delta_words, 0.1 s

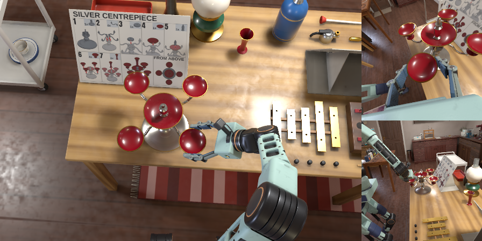R 45 1189 371, -70 69 20, 23 -5 97, 85. Base. Camera 1381, 0 94 35, 100 -1 0

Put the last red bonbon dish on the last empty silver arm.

R down 1 tipaway 0 close 9 B500500500
